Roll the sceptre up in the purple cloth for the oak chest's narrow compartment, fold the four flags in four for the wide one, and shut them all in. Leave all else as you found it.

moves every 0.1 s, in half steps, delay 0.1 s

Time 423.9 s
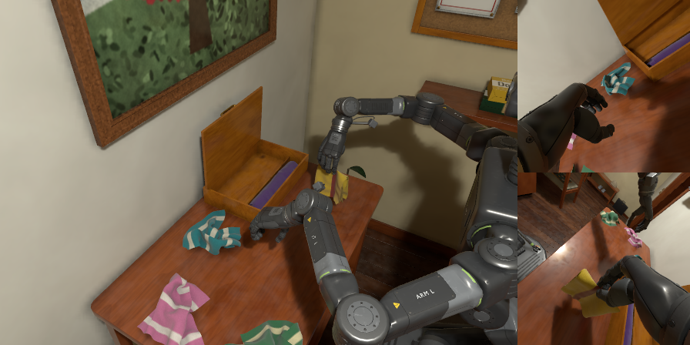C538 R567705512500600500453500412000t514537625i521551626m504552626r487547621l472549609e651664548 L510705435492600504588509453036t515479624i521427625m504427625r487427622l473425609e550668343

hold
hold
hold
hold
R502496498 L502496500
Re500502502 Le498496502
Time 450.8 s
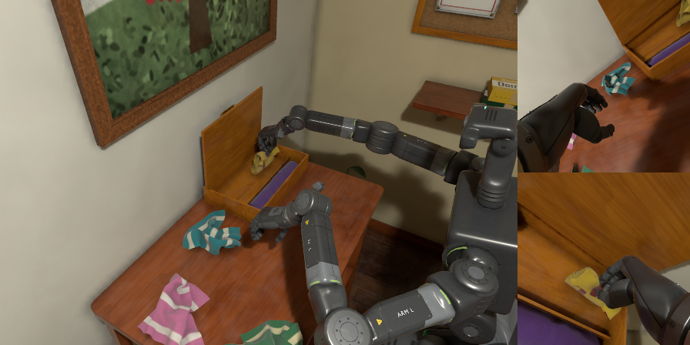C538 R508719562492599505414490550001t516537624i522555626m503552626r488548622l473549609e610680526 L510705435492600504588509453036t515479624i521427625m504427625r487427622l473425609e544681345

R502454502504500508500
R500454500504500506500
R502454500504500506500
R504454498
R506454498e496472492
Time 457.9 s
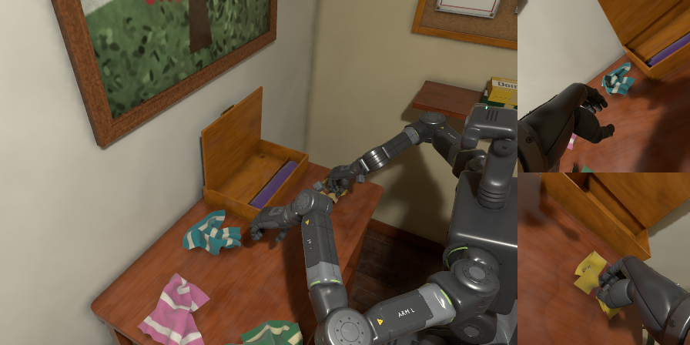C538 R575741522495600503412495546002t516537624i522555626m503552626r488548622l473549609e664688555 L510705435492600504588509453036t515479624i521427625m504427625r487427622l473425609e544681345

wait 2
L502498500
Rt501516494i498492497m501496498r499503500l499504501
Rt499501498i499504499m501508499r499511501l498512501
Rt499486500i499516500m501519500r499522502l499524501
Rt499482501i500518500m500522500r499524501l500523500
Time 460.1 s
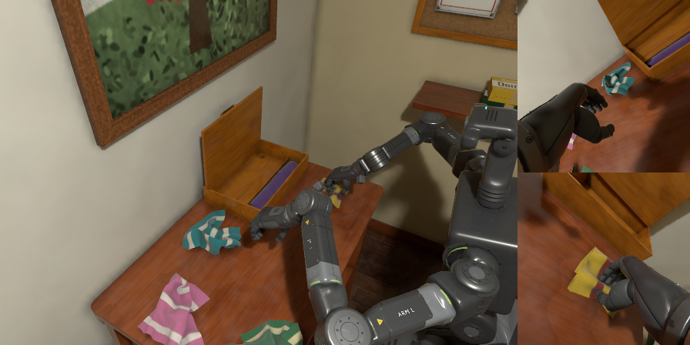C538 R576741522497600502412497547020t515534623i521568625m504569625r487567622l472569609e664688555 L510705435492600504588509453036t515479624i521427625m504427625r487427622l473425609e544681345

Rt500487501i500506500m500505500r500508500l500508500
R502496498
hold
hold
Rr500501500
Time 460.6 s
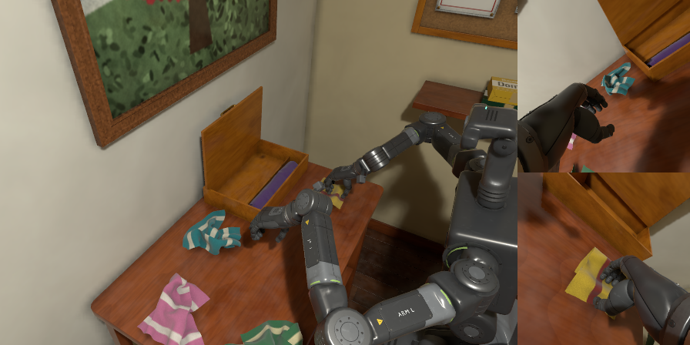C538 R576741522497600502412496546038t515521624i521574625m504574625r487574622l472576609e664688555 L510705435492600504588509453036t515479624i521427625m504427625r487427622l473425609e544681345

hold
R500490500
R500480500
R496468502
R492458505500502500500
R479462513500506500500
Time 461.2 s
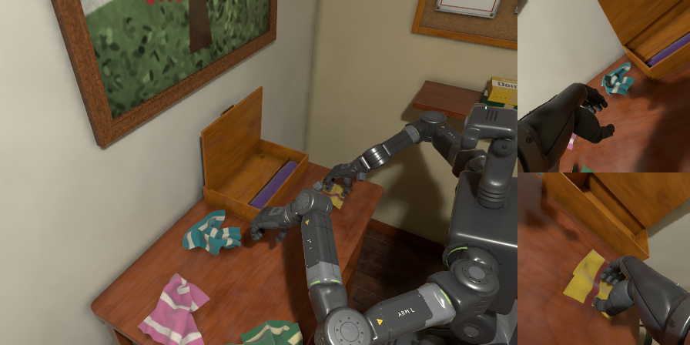C538 R576737522497600502412496547040t515520624i521574625m504574625r487575622l472576609e664686555 L510705435492600504588509453036t515479624i521427625m504427625r487427622l473425609e544681345

R467474518498512498500e468484496
R460488524498516496500e458488493
R458492525498516496500e458492493
R465494522498514498500
R473492516500510500500
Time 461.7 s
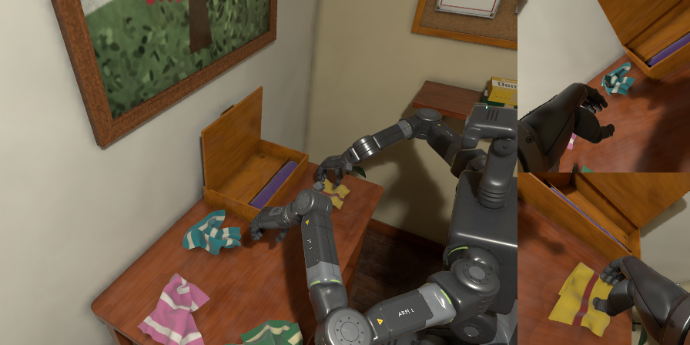C538 R567732527500600501417499556040t515520624i521574625m504574625r487575622l472576609e656683554 L510705435492600504588509454036t515479624i521427625m504427625r487427622l473425609e544681345

R485494509500506500500
hold
hold
R494502502498500498500t500501500m500499500r500499500l500499500
R488504503494498494500t500505500i500496500m500495500r500495500l500495500
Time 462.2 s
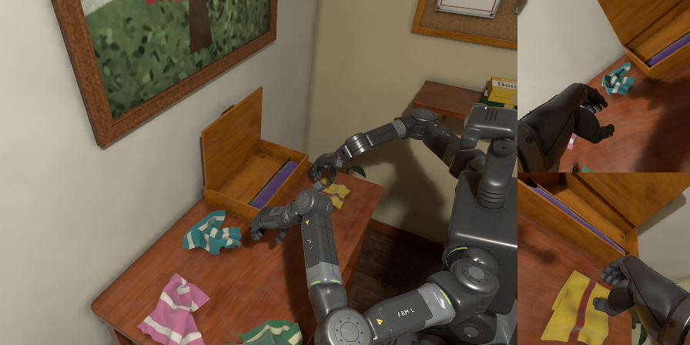C538 R563731529500600500420500560040t515520624i521574625m504574625r487575622l472576609e653683554 L510705435492600504588509453036t515479624i521427625m504427625r487427622l473425609e544681345

R478508505491494487500
R474512506489492485500m500496500
R480518505493494488500t500499500i500501500m500501500
R490524503496496494500t500505499i500498500m500499500
R496528502t500501500i500499500
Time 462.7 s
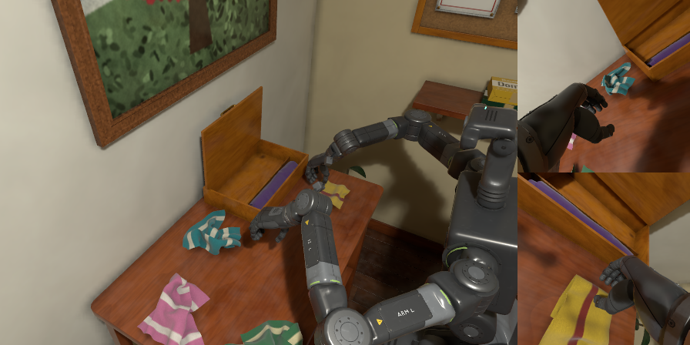C538 R558735531510599493418513556031t515524624i521571625m504570625r487570622l472572609e647684552 L510705435492600504588509453036t515479624i521427625m504427625r487427622l473425609e544681345

R500530500t500504500
R502524498500500500500t501511498i500495499m500497499
R502516498t500501500i500500501m500499500
R502508498t500496501i500500501m500501501
R502502500i500502501m500502501
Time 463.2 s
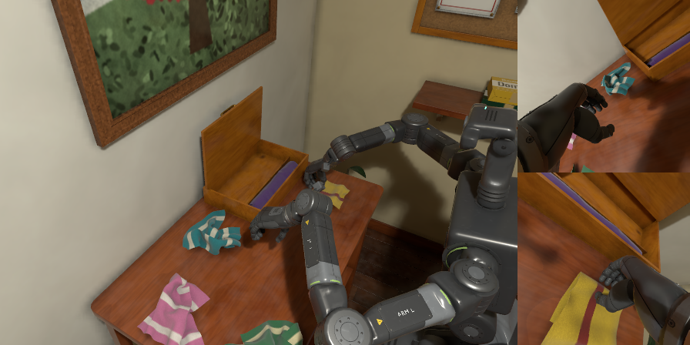C538 R557741531512599493418514555020t516532623i521567624m504567625r487570622l472571609e646687551 L510705435492600504588509453036t515479624i521427625m504427625r487427622l473425609e544681345

hold
Ri500503501
Rt500504500i500499501m500497500r500497500l500497500
Rt500506499i500497500m500495500r500495500l500495500
Rt500506500i500496500r500495500l500495500
Rt500505500i500495500m500495500r500495500l500495500
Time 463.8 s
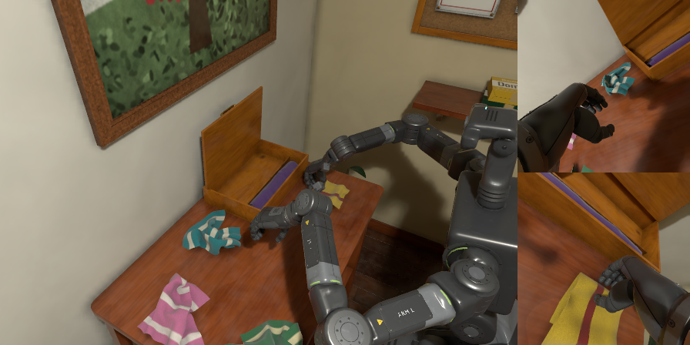C538 R557741531511599493418513555023t515528625i521565625m504566625r487567622l472569609e646687551 L510705435492600504588509453036t515479624i521427625m504427625r487427622l473425609e544681345

Rm500495500r500495500l500495500
Rt500504500i500495500m500495500r500495500l500495500
Rt500505500i500495500m500495500r500495500l500495500
Ri500495500m500495500r500495500l500495500
Rt499505500i500495500m500495500r500495500l500495500
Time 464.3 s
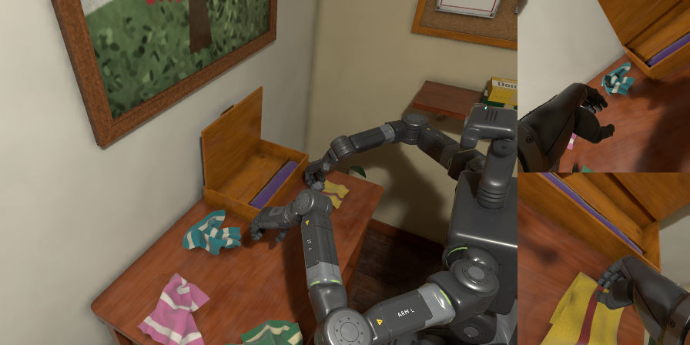C538 R557741531511599493418513555009t516534625i521559625m504558625r487560622l472561609e646687551 L510705435492600504588509453036t515479624i521427625m504427625r487427622l473425609e544681345

Rt499505500i500495500m500495500r500495500l501495500
Rt500505500i500494500m500495500r500495500l501494500
Rt500507500i500494500m500494500r500494500l500494500
Rt500509499i500493498m500493499r500494500l500495500
Rt500509497m500497498r500495500l500496500
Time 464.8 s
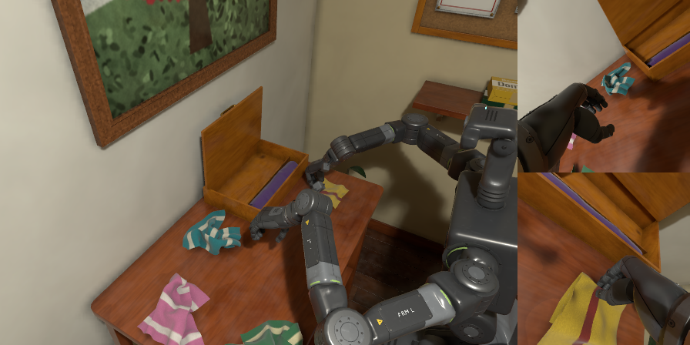C538 R557741531511599493418513555002t515537626i521554627m504553627r487552622l472553609e646687551 L510705435492600504588509453036t515479624i521427625m504427625r487427622l473425609e544681345

Rt501519493i499490496m501494496
Rt502528490i499487495m501492496
Rt503531488i499486494m501491496
hold
hold
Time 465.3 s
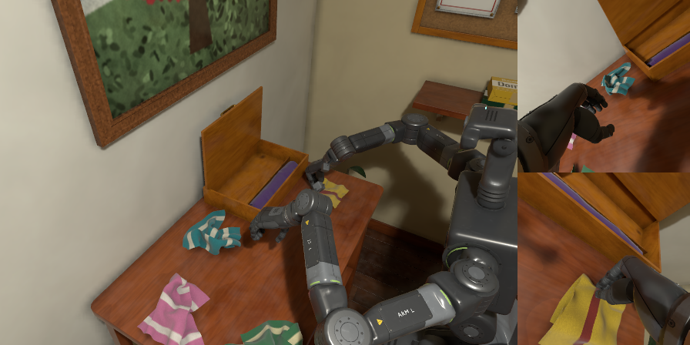C538 R557742531512599493418514555000t516536626i523549625m504552626r487549623l472549609e646687551 L510705435492600504588509453036t515479624i521427625m504427625r487427622l473425609e544681345

Ri494489495
hold
hold
R504500498i500486494
hold
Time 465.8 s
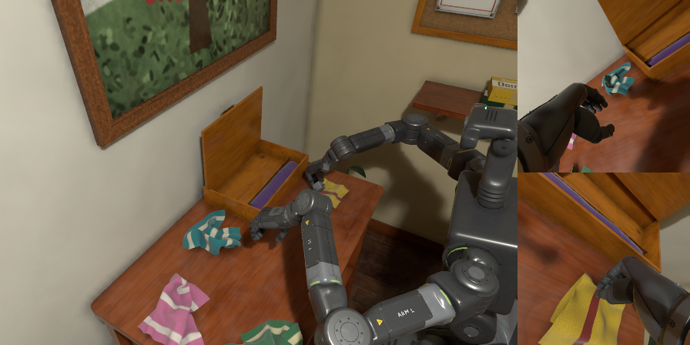C538 R557742531512599493418514555000t515537626i519551626m504551626r487548622l472549609e646687551 L510705435492600504588509453036t515479624i521427625m504427625r487427622l473425609e544681345

hold
hold
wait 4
R502492500500500502500
R500482500502500502500
R498468502504498504500e500482500
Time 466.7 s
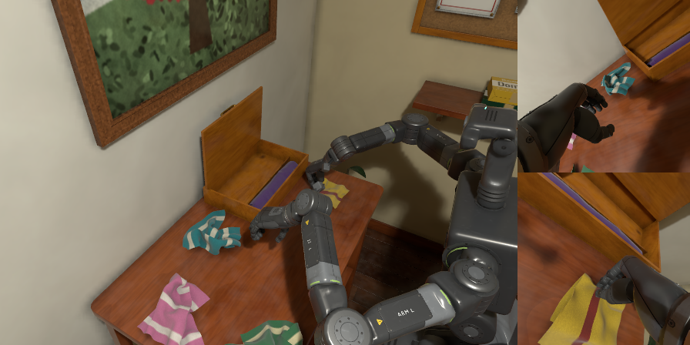C538 R557741531511599493418513555000t515537626i520551626m504551626r487548622l472549609e646687552 L510705435492600504588509453036t515479624i521427625m504427625r487427622l473425609e544681345

R496460502504498506500
R498456502504498506500
R498458502502498504500
R498458504502496504500
R498456506504496504500
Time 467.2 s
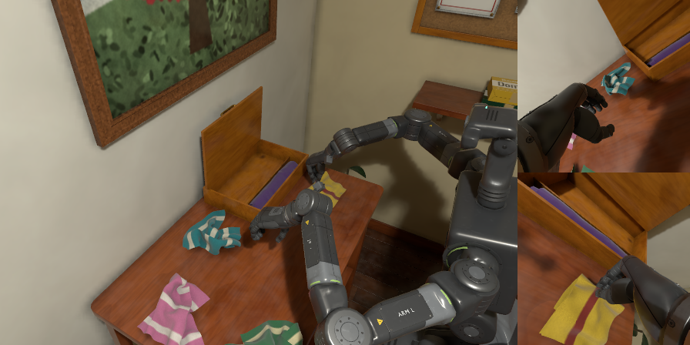C538 R556731531507600496416508554000t515537626i520551626m504551626r487547622l472549609e647683552 L510705435492600504588509453036t515479624i521427625m504427625r487427622l473425609e544681345

R498456504504496504500
R500456502502498504500
R502456502502498504500
R506458500502498504500
R508458498e504480500
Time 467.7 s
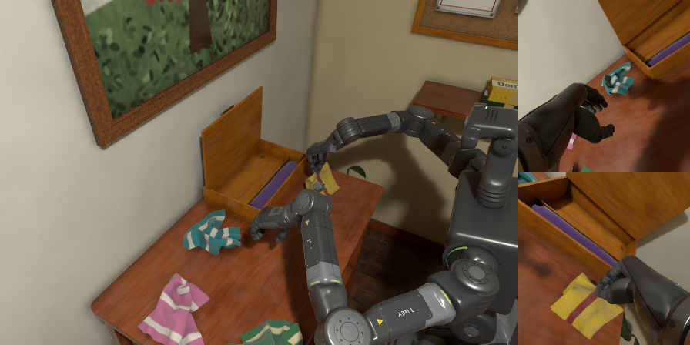C538 R556720533503600498414504551000t515537626i520551626m504551626r487547622l472549609e648679552 L510705435492600504588509453036t515479624i521427625m504427625r487427622l473425609e544681345

R510458497502498502500e506478500
R512458495e506480500
R514458495
R514458497500500502500
R514458497
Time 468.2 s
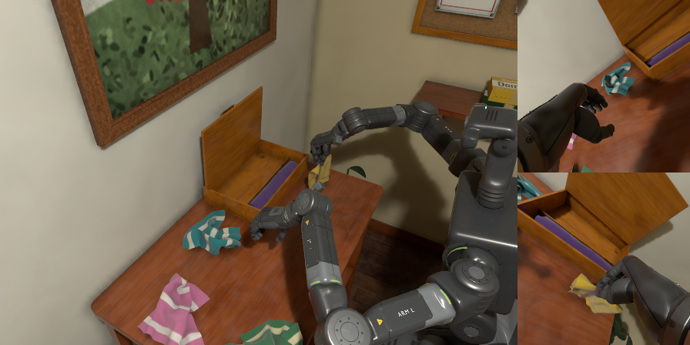C538 R558709532502600499414502551000t515537626i521551626m504551626r487547622l472549609e650674552 L510705435492600504588509453036t515479624i521427625m504427625r487427622l473425609e544681345

R514458495502498502500
R512460495
R510466497
R508474498
R506486498
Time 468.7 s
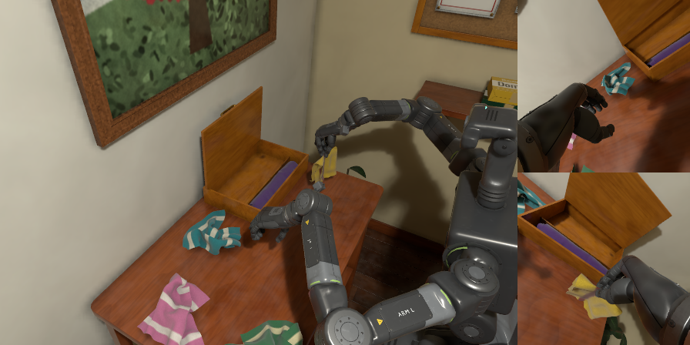C538 R561700531500600500413500550000t515537626i521551626m504551626r487547622l472549609e652671552 L510705435492600504588509453036t515479624i521427625m504427625r487427622l473425609e544681345

hold
hold
hold
hold
R500498498
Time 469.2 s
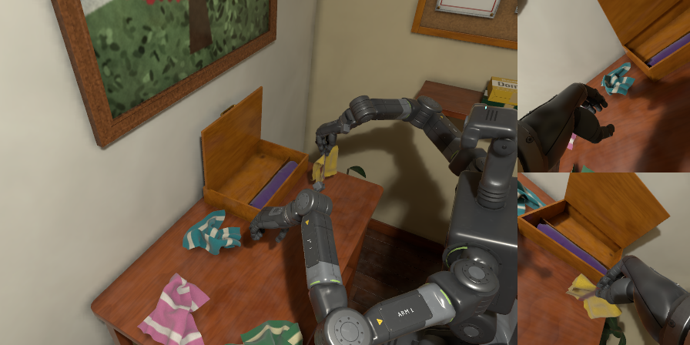C538 R561699531500600500413500550000t515537626i521551626m504551626r487547622l472549609e652670552 L510705435492600504588509453036t515479624i521427625m504427625r487427622l473425609e544681345

hold
hold
hold
hold
hold
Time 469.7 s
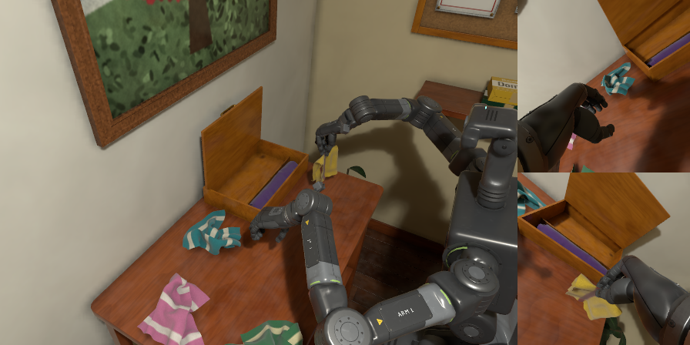C538 R561699531500600500413500550000t515537626i521551626m504551626r487547622l472549609e652670552 L510705435492600504588509453036t515479624i521427625m504427625r487427622l473425609e544681345

hold
hold
hold
hold
R492498504500498502500
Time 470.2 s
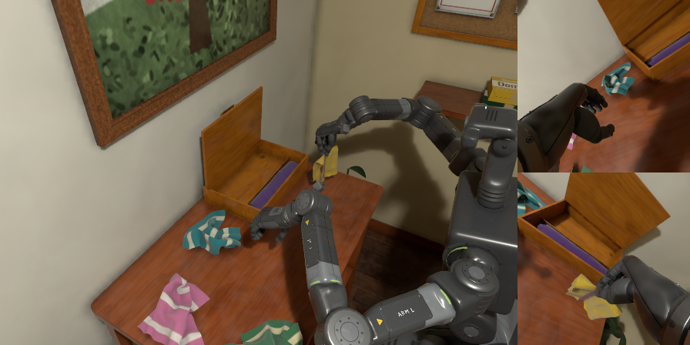C538 R561699531500600500413500550000t515537626i521551626m504551626r487547622l472549609e652670552 L510705435492600504588509453036t515479624i521427625m504427625r487427622l473425609e544681345

R481500509502496502500
R471504514502492500500
R465506520500492500500
R461504520500490502500e476500493
R461504522500490502500e478500493
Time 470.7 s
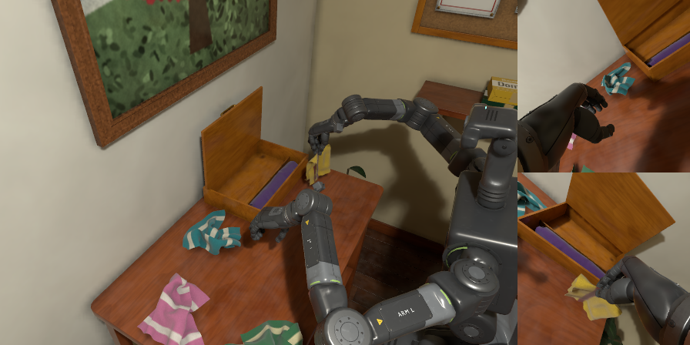C538 R554700535500600500411500545000t515537626i521551626m504551626r487547622l472549609e648671552 L510705435492600504588509453036t515479624i521427625m504427625r487427622l473425609e544681345

R461504522502490502500
R461506522502492502500
R461506520502494504500
R461510520502494504500
R463512522502496504500
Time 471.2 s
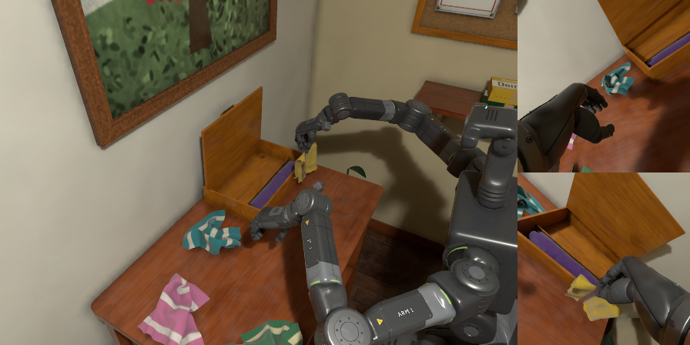C538 R543702540498600501408498538000t515537626i521551626m504551626r487547622l472549609e642672549 L510705435492600504588509453036t515479624i521427625m504427625r487427622l473425609e544681345

R465514522502500506500
R465516520
R467518520502500504500
R465518520504500506500
R465520522504502506500e477508489
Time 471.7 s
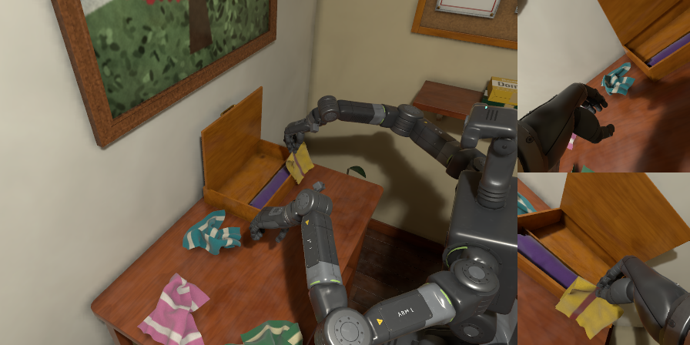C538 R533707546495600502407494537000t515537626i521551626m504551626r487547622l472549609e635675547 L510705435492600504588509453036t515479624i521427625m504427625r487427622l473425609e544681345

R467518520504502506500e479506489
R467518522504502508500e479510489
R467520520504502508500
R469522520504504508500
R469522518504504508500
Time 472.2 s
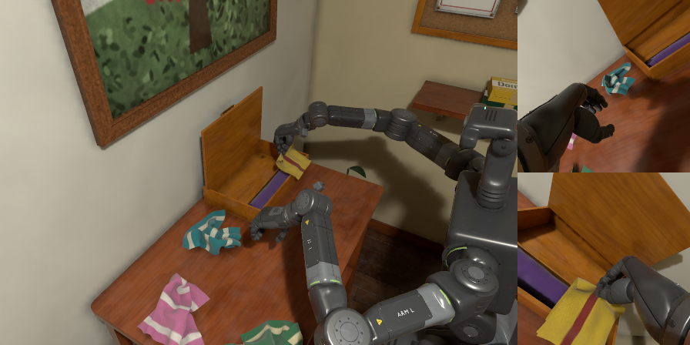C538 R523713552489599505408488538000t515537626i521551626m504551626r487547622l472549609e630678544 L510705435492600504588509453036t515479624i521427625m504427625r487427622l473425609e544681345

R469522520504502508500
R469522518505502510500
R469526518505504512500
R471528516505504514500
R473528516505504514500
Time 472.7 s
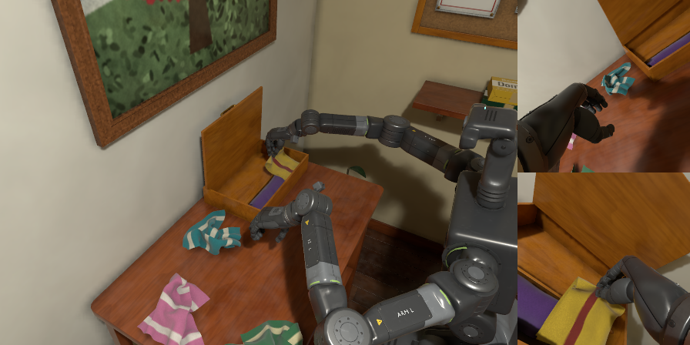C538 R513720557481598509411479540000t515537626i521551626m504551626r487547622l472549609e624682540 L510705435492600504588509453036t515479624i521427625m504427625r487427622l473425609e544681345

R479522513505504512500
R485516509505504508500
R494506506
hold
hold
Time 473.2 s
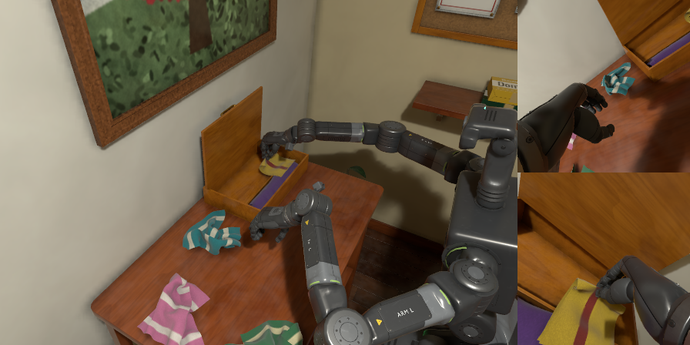C538 R509725560474596513414471542000t515537626i521551626m504552626r487547622l472549609e621687538 L510705435492600504588509453036t515479624i521427625m504427625r487427622l473425609e544681345

R502496498
hold
hold
hold
hold
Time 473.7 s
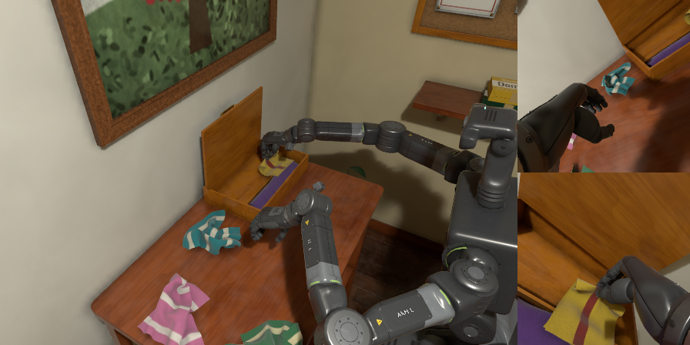C538 R509725560474596513414471542000t515537626i521551626m504552627r487547622l472549609e621687538 L510705435492600504588509453036t515479624i521427625m504427625r487427622l473425609e544681345

hold
hold
hold
hold
hold
hold
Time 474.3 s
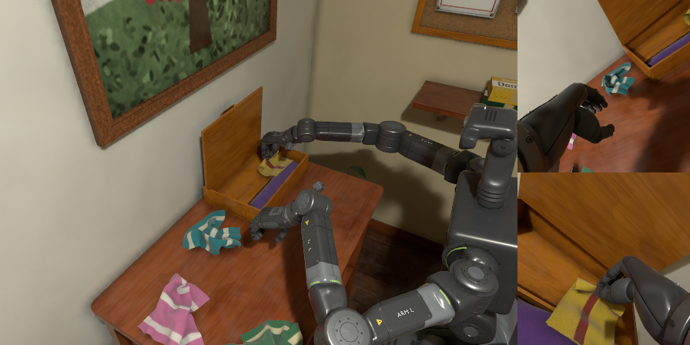C538 R509725560474596513414471542000t514537626i521551626m504552627r487547622l472549609e621687538 L510705435492600504588509453036t515479624i521427625m504427625r487427622l473425609e544681345

R498502502500500502500
R494506504502500504500
R490510507504502506500
R485514511504504508500
R483514511505504510500
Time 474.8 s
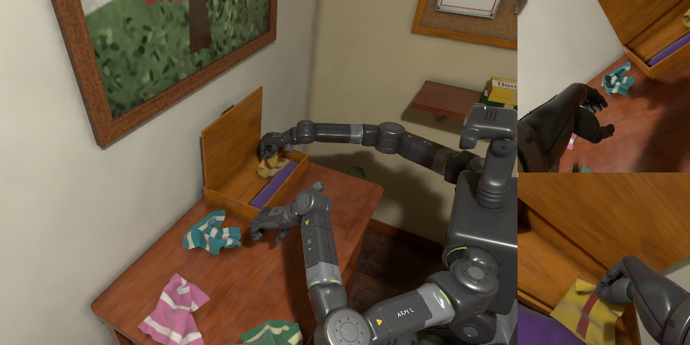C538 R507726561472595514415468542000t514538626i521551626m504552627r487547622l472549609e620688537 L510705435492600504588509453036t515479624i521427625m504427625r487427622l473425609e544681345

R483516509505504510500
R483516511505502508500
R483516511505502510500
R483514509505502510500
R485516509505500510500
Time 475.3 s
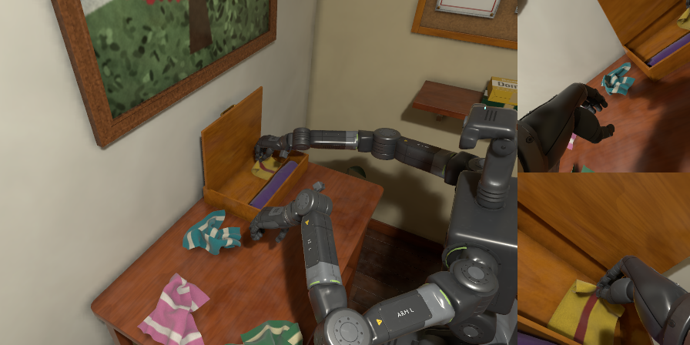C538 R501731564464591519419459542000t514538626i521551626m504552627r487547622l472549609e617692533 L510705435492600504588509453036t515479624i521427625m504427625r487427622l473425609e544681345

R488512507505500508500
R494508508504500506500
R498502502
hold
hold
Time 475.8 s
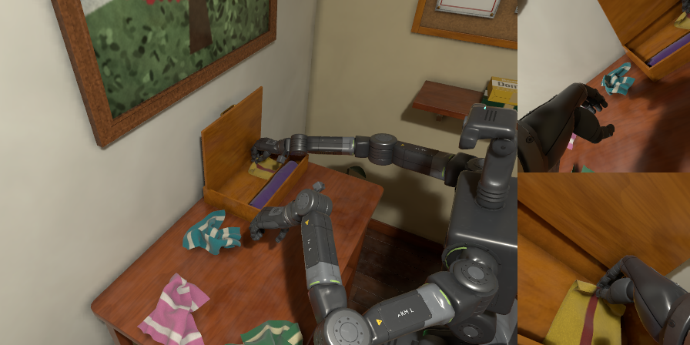C538 R498734566459588522422453541000t514538626i521551626m504552627r487547622l472549609e614695530 L510705435492600504588509453036t515479624i521427625m504427625r487427622l473425609e544681345

R504498500
hold
R504498498500500502500t503526490i499487495m500493496r500501500l500501500
Rt502514495i500496498m500499498r500506500l500505500
R502496500502500504500t501500498i500506500m500507499r500512500l499512500
R502496500504500506500t501494498i501511500m500509499l500514500
R502496498504500508500t501493499i500513500m500509499r500508499
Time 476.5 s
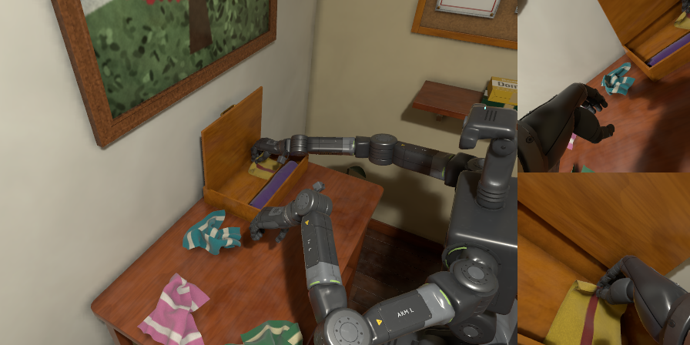C538 R498734566457588522422452541001t514538625i521553626m504554626r487553622l472554609e614696530 L510705435492600504588509453036t515479624i521427625m504427625r487427622l473425609e544681345

R502496498504500508500i500507499m500505500r500505500e504504502
R504496500504500506500i500501499r500503500
R504496500504500504500t500499500m500499500
Rt500501500m500499500
Rt500501500
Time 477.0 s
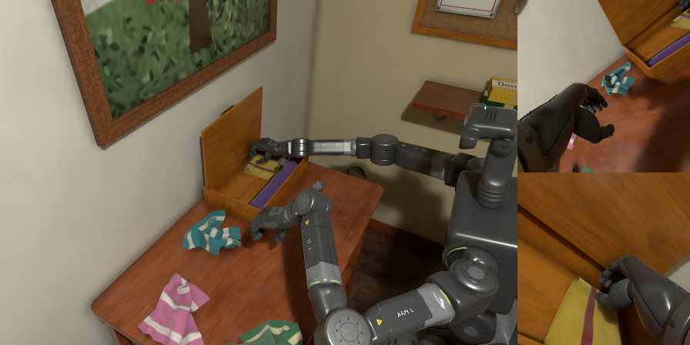C538 R497734567452584525425446539016t515531624i521562625m504562625r487562622l472564609e616697532 L510705435492600504588509453036t515479624i521427625m504427625r487427622l473425609e544681345

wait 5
R504498500
hold
hold
hold
R502494498502500506500
R502490498505500510500
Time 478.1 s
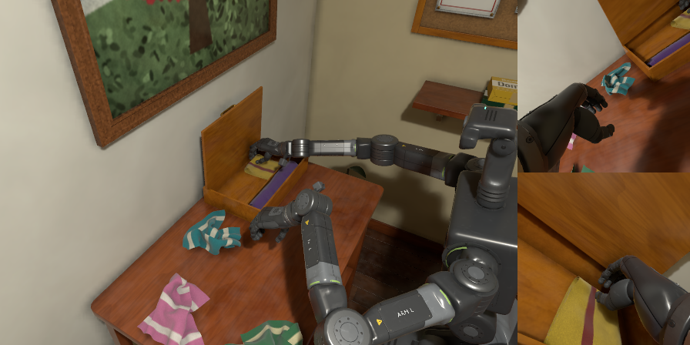C538 R497734567452584526426445539015t515532624i521562625m504562625r487562622l472564609e616697532 L510705435492600504588509453036t515479624i521427625m504427625r487427622l473425609e544681345

R502486500507500512500
R502478500509500515500
R504468498505500510500
R506460498500500502500
R508454495498500496500
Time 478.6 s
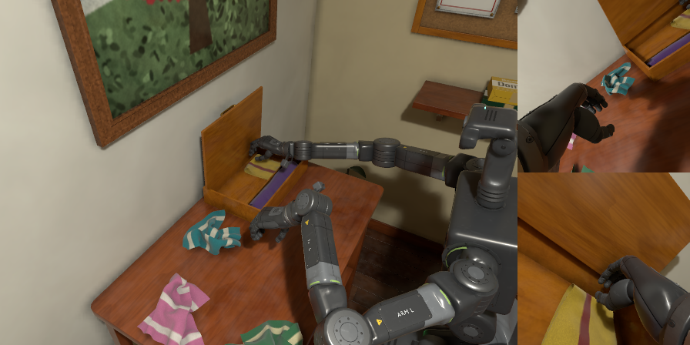C538 R497728567444577530432437536015t515532624i521562625m504562625r487562622l472564609e619701533 L510705435492600504588509453036t515479624i521427625m504427625r487427622l473425609e544681345

R511456489496500494500
R515460483495498492500
R519464479495496488500e511458517
R520466475495496488500e511456515
R522468475493496488500e509462511
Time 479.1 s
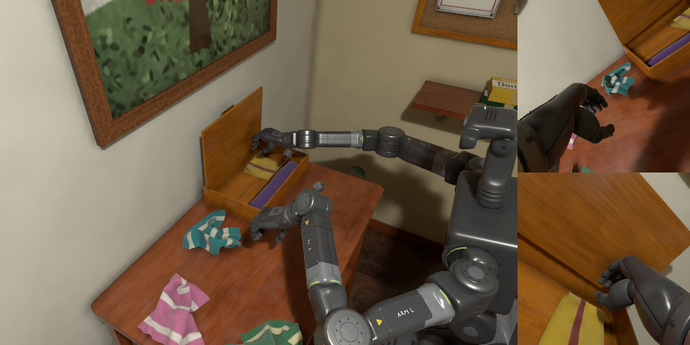C538 R501718563450583526426444537015t515532624i521562625m504562625r487562622l472564609e622692538 L510705435492600504588509453036t515479624i521427625m504427625r487427622l473425609e544681345

R522470475493494488500e507470508
R522468475493496488500
R520468473493496486500
R520468475495496486500
R517474481497496490500
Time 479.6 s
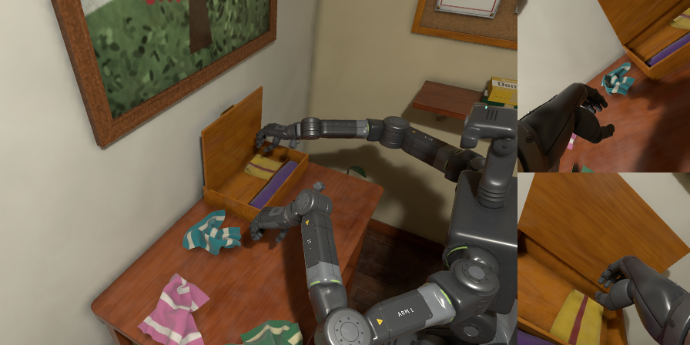C538 R506711556459589519419455537015t515532624i521562625m504562625r487562622l472564609e625684540 L510705435492600504588509453036t515479624i521427625m504427625r487427622l473425609e544681345

R513480487496498494500
R508488493
R504494496
hold
hold
R509496491500498498500t500494500i500506500m500506500r500507500l500506500 L494504506500492500500t500499500i500499500r500502500l500502500
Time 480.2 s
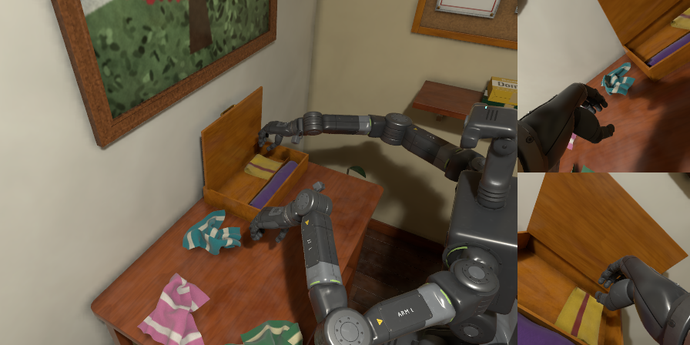C538 R508708553463591517417459537015t515532624i521562625m504562625r487562622l472564609e626681541 L510705435492600504588509453036t515479624i521427625m504427625r487427622l473425609e544681345

R517494481498494496500t500490500i500509500m500509500r500510500l500509500 L483510515500484498500t500493499i500502500m500501500
R526490470496492494500t500491500 L470520524500476498500t500498500i500501500m500502500
R532490464496490492500 L462524530500470498500t500496500i500502500m500501500
R535490460498488492500l500502500 L458526531498466498500t501490498i500505499m500503499
R535490456496488492500m500501500 L456528533498464498500t500499500i500500501m500501500
